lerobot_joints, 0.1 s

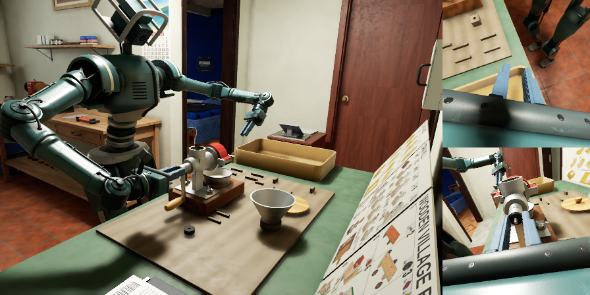R joints 40 73 -70 84 1 69 -122, 428 -290 150, 23 97 0, 97 -23 0, 21. L joints 64 60 -66 78 -59 95 -119, 439 299 147, -29 -63 -72, -74 63 -24, 22. Torso joints 467. Base. Camera 852 -991 450, -37 89 -27, 92 39 3
{"right_j1.pos": 39.7, "right_j2.pos": 73.4, "right_j3.pos": -70.2, "right_j4.pos": 83.6, "right_j5.pos": 1.2, "right_j6.pos": 69.2, "right_j7.pos": -121.9, "right_grip.pos": 19, "left_j1.pos": 63.6, "left_j2.pos": 60.1, "left_j3.pos": -66.3, "left_j4.pos": 77.7, "left_j5.pos": -59.2, "left_j6.pos": 95.3, "left_j7.pos": -119.4, "left_grip.pos": 20, "t1.pos": 467.0, "forward.pos": 0.0, "left.pos": 0.0, "turn_left.pos": 0.0}

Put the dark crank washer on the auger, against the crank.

{"right_j1.pos": 39.7, "right_j2.pos": 73.4, "right_j3.pos": -70.2, "right_j4.pos": 83.6, "right_j5.pos": 1.2, "right_j6.pos": 69.2, "right_j7.pos": -121.8, "right_grip.pos": 17, "left_j1.pos": 63.6, "left_j2.pos": 60.1, "left_j3.pos": -66.3, "left_j4.pos": 77.6, "left_j5.pos": -59.2, "left_j6.pos": 95.3, "left_j7.pos": -119.4, "left_grip.pos": 20, "t1.pos": 467.0, "forward.pos": 0.0, "left.pos": 0.0, "turn_left.pos": 0.0}
